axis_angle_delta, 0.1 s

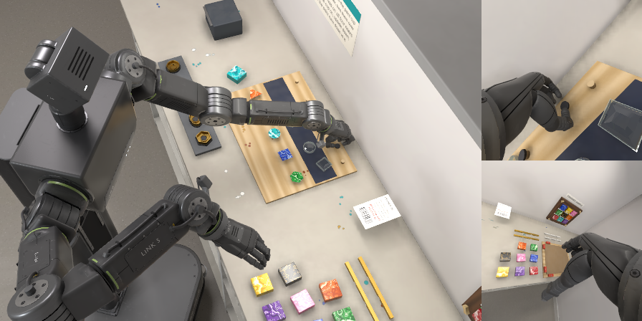R 474 -165 449, 0 0 -100, 100 0 0, 81, tips 13 -10 103, 18 89 104, 3 90 105, -11 90 102, -24 88 86. L 640 426 14, 0 0 -100, -91 -42 0, 14, tips 14 -21 90, 14 -58 92, 5 -37 62, -8 -34 55, -18 -33 50. Base. Camera 598 -602 1531, -14 51 -85, 97 24 -2

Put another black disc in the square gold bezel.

right position: 0.0 0.0 0.0
left position: -0.1 0.0 -0.5; gripper: 0.7; thumb: 0.0 -0.5 0.0; index: 0.0 0.5 0.0; middle: 0.0 0.0 0.0; ring: 0.0 0.0 0.0; little: 0.0 0.0 0.0
base: 0.0 0.0 0.0
